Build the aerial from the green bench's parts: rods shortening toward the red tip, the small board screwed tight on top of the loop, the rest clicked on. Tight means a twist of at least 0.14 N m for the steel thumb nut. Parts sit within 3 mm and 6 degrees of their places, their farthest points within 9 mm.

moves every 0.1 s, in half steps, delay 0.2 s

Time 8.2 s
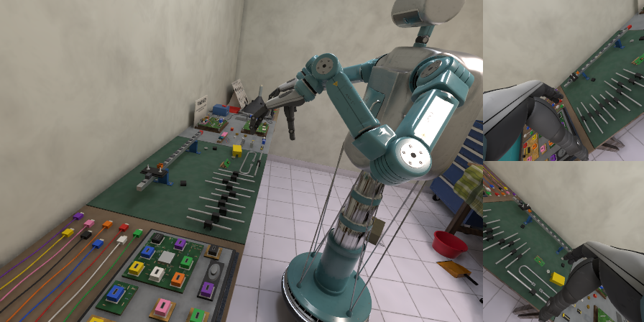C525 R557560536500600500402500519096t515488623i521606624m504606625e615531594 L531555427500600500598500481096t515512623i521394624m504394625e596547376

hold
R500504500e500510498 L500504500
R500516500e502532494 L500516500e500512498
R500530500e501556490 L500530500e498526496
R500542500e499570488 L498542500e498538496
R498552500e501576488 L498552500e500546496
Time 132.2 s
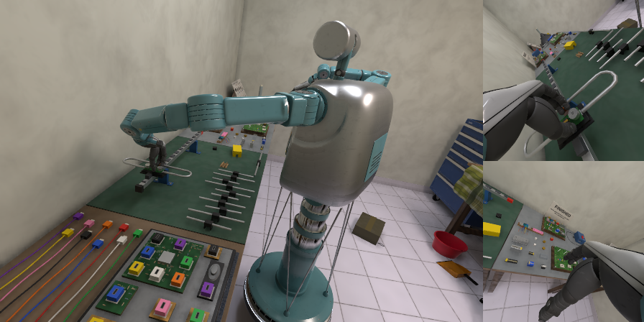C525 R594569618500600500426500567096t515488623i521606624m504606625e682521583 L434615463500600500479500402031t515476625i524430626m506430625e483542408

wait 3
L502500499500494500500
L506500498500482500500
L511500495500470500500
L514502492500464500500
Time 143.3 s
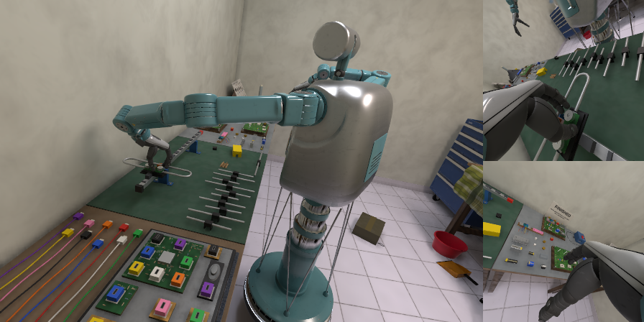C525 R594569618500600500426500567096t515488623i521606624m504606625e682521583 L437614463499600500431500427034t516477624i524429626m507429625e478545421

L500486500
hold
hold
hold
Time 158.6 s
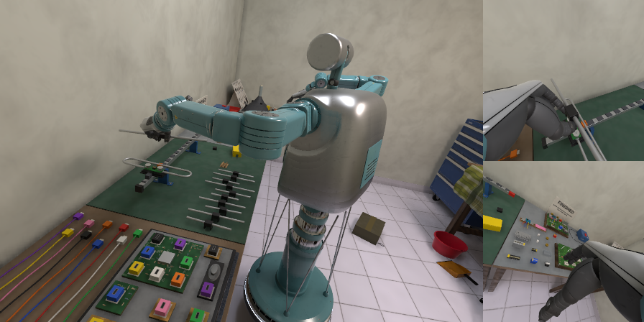C525 R593583618500600500426500567096t515488623i521606624m504606625e682528582 L441584453513581558598500479012t517473624i515436626m507455562e516541374

R500540500e495524496 L500540500e502524506
R500538500e497522495 L500540500e502522506
R500538500e495522493 L502538499e502522506
R500536500e495524493 L502534499e505524507
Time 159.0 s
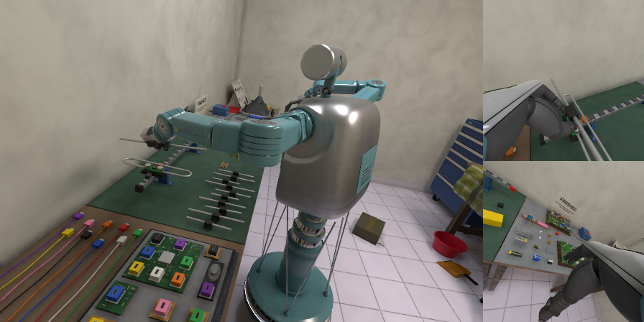C525 R593591618500600500426500567096t515488623i521606624m504606625e681533581 L441593453513580558598500479012t517473624i515436626m507455562e516546376

R502536499e496524491 L502536499e505526507
R502532499e496524488 L502532499t499487497e505526507
R502520499e498520487 L502520499e506522505
R502506499 Le507510503
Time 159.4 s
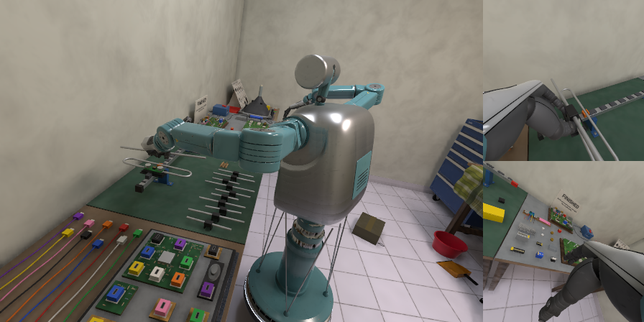C525 R593599618500600500426500567096t515488623i521606624m504606625e680538579 L441600452513581558598500479012t517473624i515436626m507455562e517551377

hold
hold
hold
L498502501
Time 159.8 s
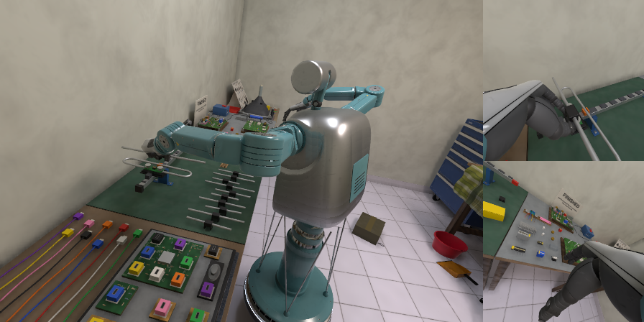C525 R594599617500600500426500567096t515488623i521606624m504606625e680539578 L441600452512580558598500479012t516473624i515436626m507455562e518552378

E501500
E514497
E542492
E575486
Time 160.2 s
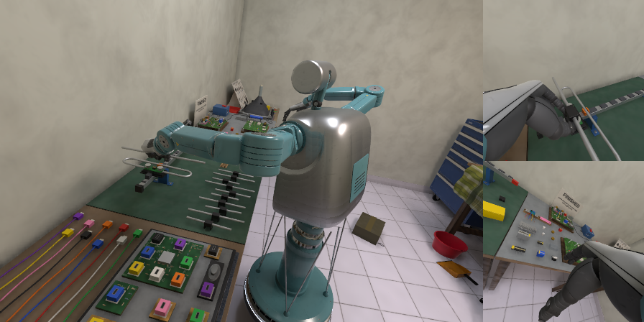C525 R594599618500600500426500567096t515488623i521606624m504606625e680539578 L441601452513580558598500479012t516473624i515436626m507455562e518552378

E599482
E605481
E589484
E557490
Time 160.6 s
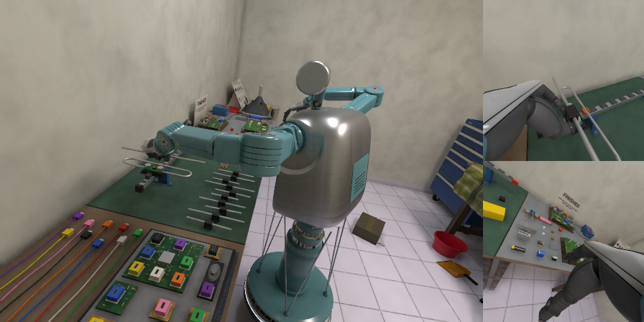C525 R593599618500600500426500567096t515488623i521606624m504606625e680539578 L441601452513580558598500479012t516473624i515436626m507455562e518552378

hold
hold
hold
hold
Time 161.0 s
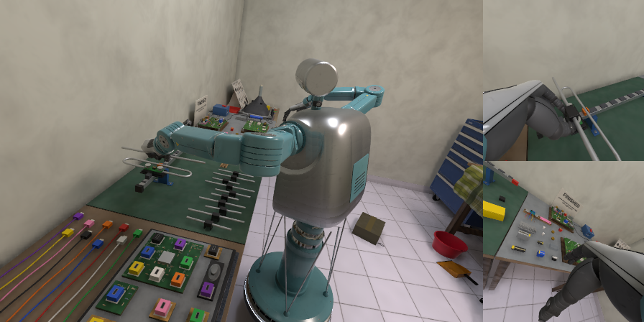C525 R593599618500600500426500567096t515488623i521606624m504606625e680539578 L441601452513580558598500479012t516473624i515436626m507455562e518552378

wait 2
L486506492
L471514485
L451528478
L441540474
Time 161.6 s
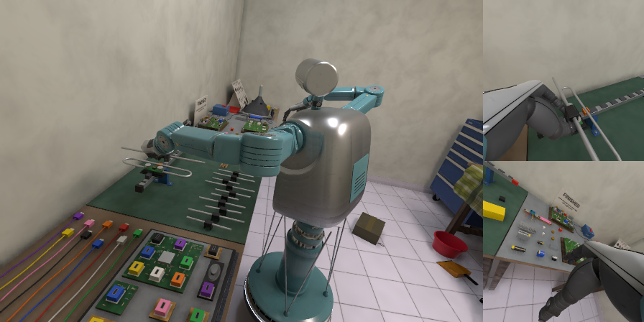C525 R594599618500600500426500567096t515488623i521606624m504606625e680539578 L440601452513580558598500479012t516473624i515436626m507455562e517553378

L447556476
L465564481500500500500t501484495i503516495
L482556491t500481494i503519493
L494542496500500500500t501478493i504522492
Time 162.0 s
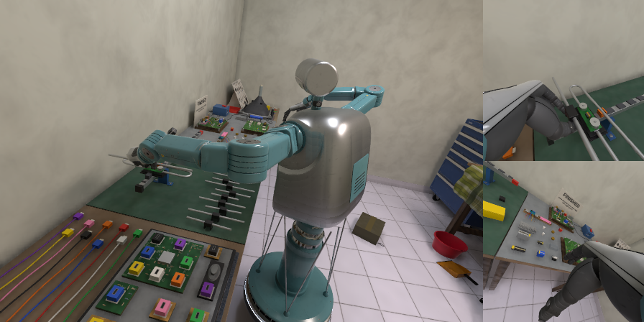C525 R593599618500600500426500567096t515488623i521606624m504606625e680539578 L429611447513580558598499479012t516473624i515436626m507455562e509560380

L500522500t501480494i503520493
L500508500t501487497i502513496
hold
hold
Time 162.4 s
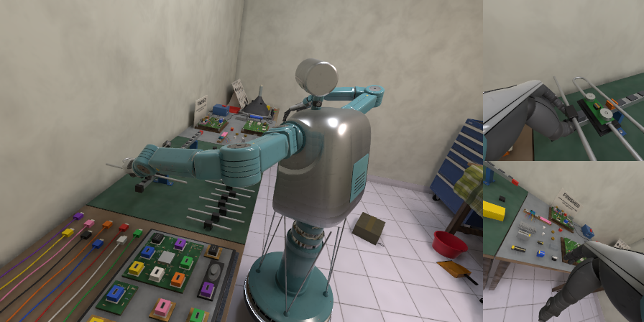C525 R593599618500600500426500567096t515488623i521606624m504606625e680539578 L428618446513580558598499479012t515472624i515436626m507455562e507562381

hold
L500510500502498502500
L502520498
L500524498502498502500
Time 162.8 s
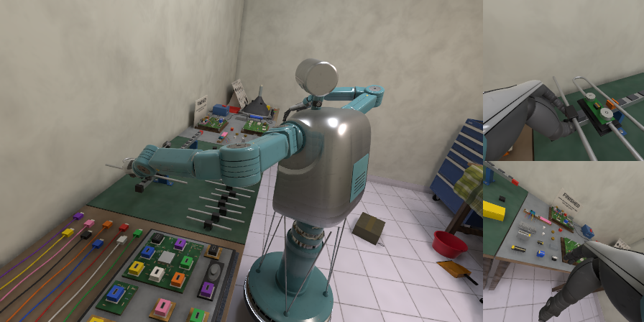C525 R593599618500600500426500567096t515488623i521606624m504606625e680539578 L427618446513580558598500479012t515473624i515436626m507455562e507562381

L500520500
L500514502
Lt501489497i502510497
L500500500t500496499i500503499
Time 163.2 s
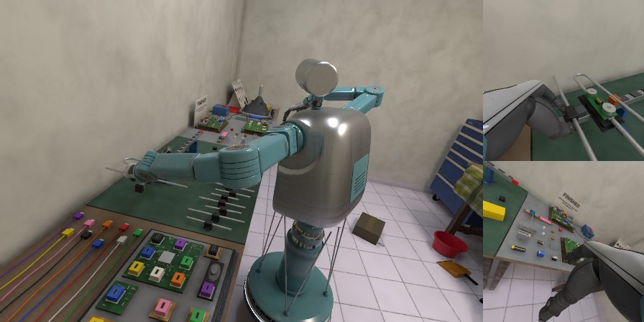C525 R593599618500600500426500567096t515488623i521606624m504606625e680539578 L428623446511580560598501480012t515473624i515436626m507455562e507563381

Lt500501500i500499500
Lt500501500i500499500
Lt500502500i500499500
Lt500502500i500498500
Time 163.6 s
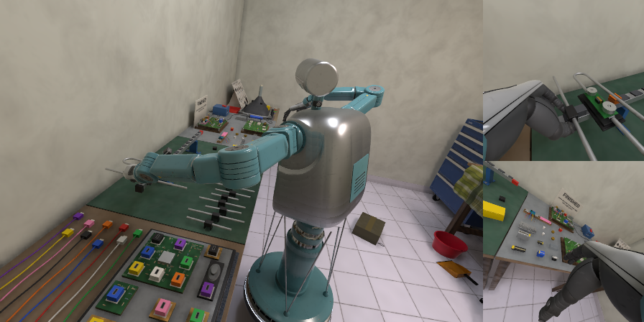C525 R593599618500600500426500567096t515488623i521606624m504606625e680539578 L428623446511580560598501480015t515474624i515434626m507455562e507563381

Lt500506500i500494500m500501502
Lt500504500m500501506
Lt500502500m500502507
Lm500501507
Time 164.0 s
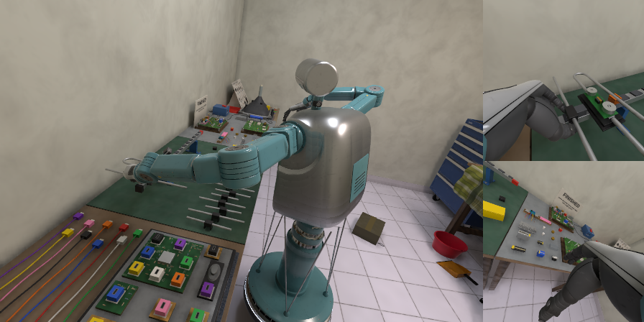C525 R593599618500600500426500567096t515488623i521606624m504606625e680539578 L428623446511580560598501480018t515477624i515432626m507456563e507563381

L500498498m500500506
L498488490
L497476482498500500500
L504470488488500502500
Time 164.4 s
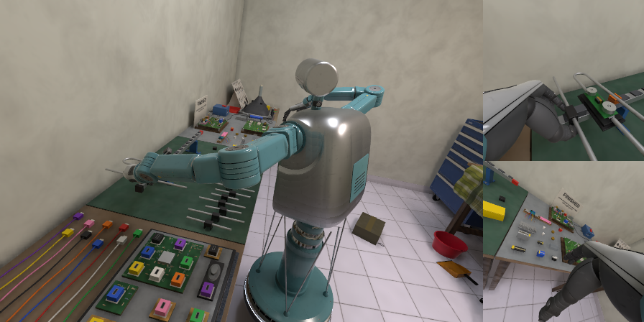C525 R593599618500600500426500567096t515488623i521606624m504606625e680539578 L428623445511580559598501480022t515479624i515428626m507457572e507563381

L510470500476500505500m500500501
L514474510466500505500
L516478513464500507500
L519486515462500507500
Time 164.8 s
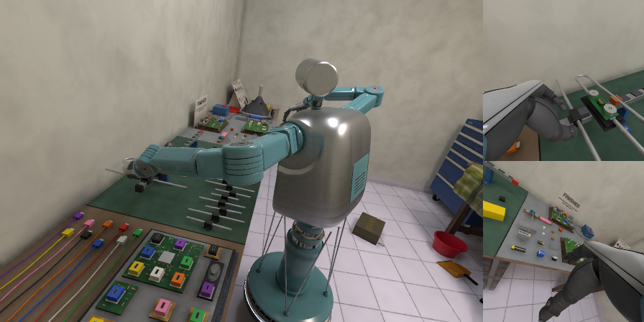C525 R593599618500600500426500567096t515488623i521606624m504606625e680539578 L428618443510584553598501480022t515479624i515428626m507457574e509559380

L519492515462500507500
L517498515462500507500
L514502514464500509500
L512510510472500507500
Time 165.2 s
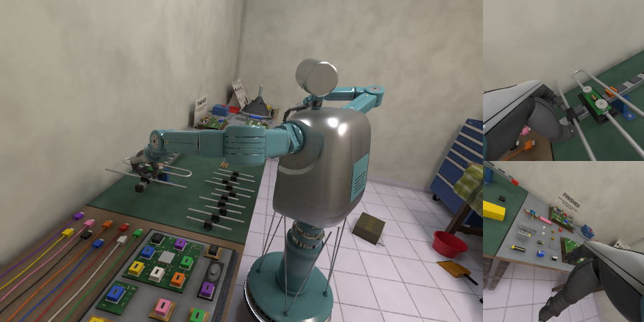C525 R594599618500600500426500567096t515488623i521606624m504606625e680539578 L432615445505597525598500480022t515479624i515428626m507457574e507549384

L508520508482500505500
L504528504
L504536502
L504536500
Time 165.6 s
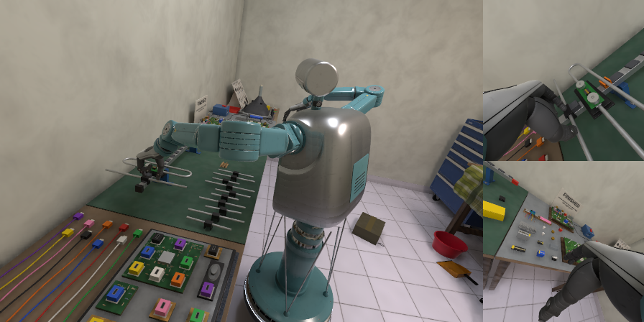C525 R594599618500600500426500567096t515488623i521606624m504606625e680539578 L434616447500600509598502480022t515479624i515428626m507457574e505549385

Lt501499500
L502520500
L504504500
L502490500
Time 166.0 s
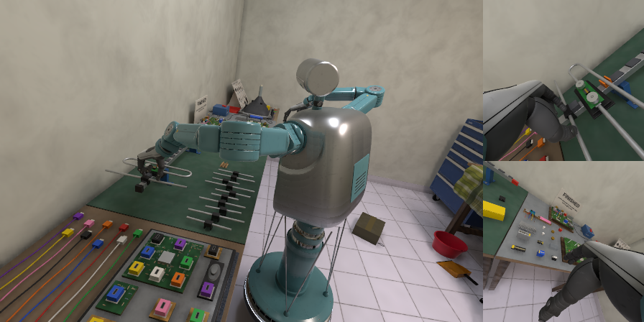C525 R594599618500600500426500567096t515488623i521606624m504606625e680539578 L434617447498600508598504480022t515479624i515428625m507457574e505549385

L502480500i501500500
L500480500
hold
L500500500
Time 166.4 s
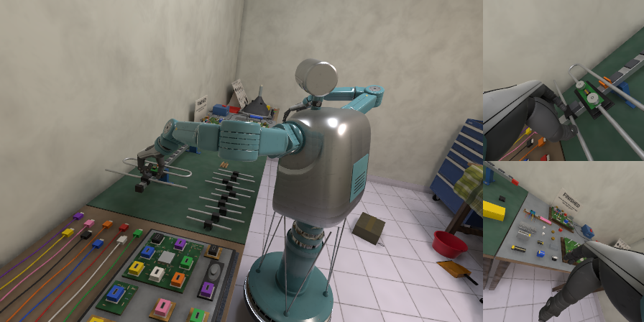C525 R593599618500600500426500567096t515488623i521606624m504606625e680539578 L434614447500600508598501480021t515478624i515428626m507457574e505548385

hold
Li499500500
R498494502 L506492502498500500500
R496482508 L518474503
R491482524 L534450509496500500500e522490489
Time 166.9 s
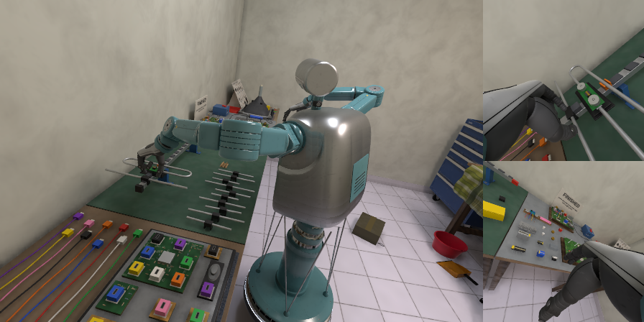C525 R593599618500600500426500567096t515488623i521606624m504606625e680539578 L434613447501600507598501480021t515478624i515428625m507457574e505548385

R486494545 L550428512494500500500e530480489
R480506555 L559414516492502500500e530476493
R482510551 L563412518492502500500
R489506532 L555424514494500500500
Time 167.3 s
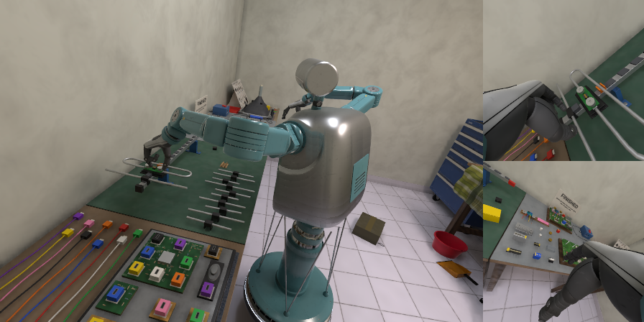C525 R592596622500600500426500567096t515488623i521606624m504606625e678542582 L441604448500600505598501480021t515478624i515428625m507457574e509546383

R494502514 L540442509496500498500
L524466505
L510486502
L502498500500500500500
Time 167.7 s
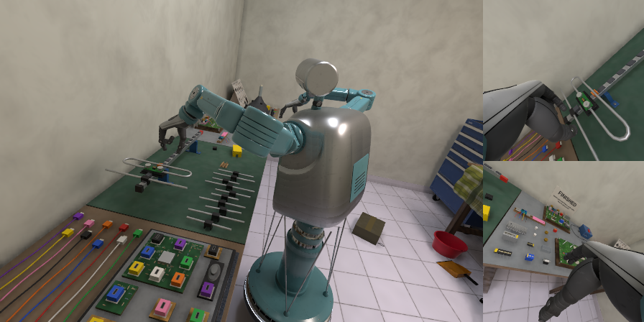C525 R589598630500600499426500567096t515488623i521606624m504606625e675547588 L452588451500600500598500479021t515478624i515428625m507457574e514541383

L498500500
hold
hold
hold
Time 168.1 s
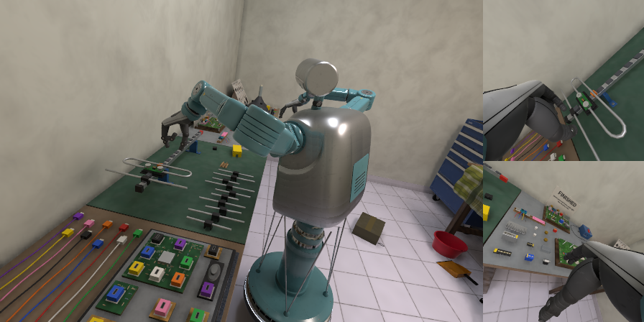C525 R589598630500600500426500567096t515488623i521606624m504606625e675547588 L453587451500600500598500479021t515478624i515428625m507457574e515541383

hold
R498502498498500502500
R494506498496498504500
R488512496494496504500e500524510
R482516495492492506500e499540516
R474520493490490508500e495548520
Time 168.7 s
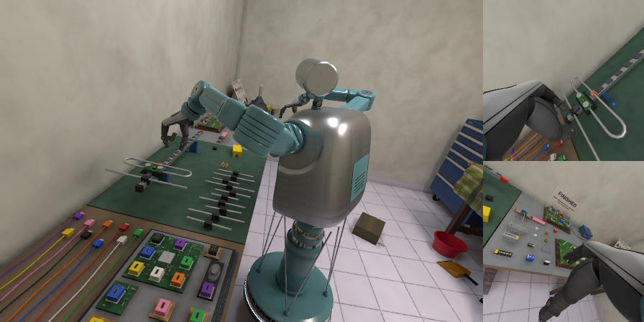C525 R588599629498600498425500566096t515488623i521606624m504606625e675549589 L453587451500600500598500479021t515478624i515428625m507457574e514541383

R466524489488486510500e489556524
R455528482486484512500e485564527
R445528476484480515500e475568531
R433528468484474515500e465574533
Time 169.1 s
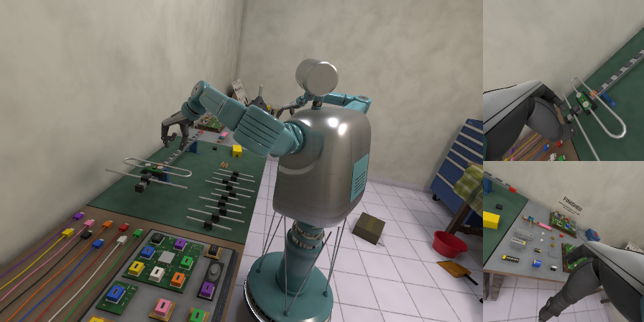C525 R582603627492599490420500560096t515488623i521606624m504606625e673560594 L453587451500600500598500479021t515478624i515428625m507457574e515541383

R423526459484470515500e449574536
R410520449485466517500e437572536
R400514437487460516500e423568537
R391508426489454516500e409562535 L500500500
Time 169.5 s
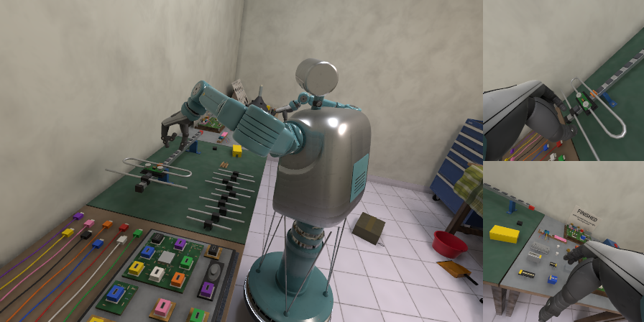C525 R567608619485596477410497544096t515488623i521606624m504606625e663576601 L453587451500600500598500479021t515478624i515428625m507457574e514541383

R387498412493450516500e395552532
R386490398495448516500e385542526
R388482386499444516500e377530518
R394476378503442516500e370516512
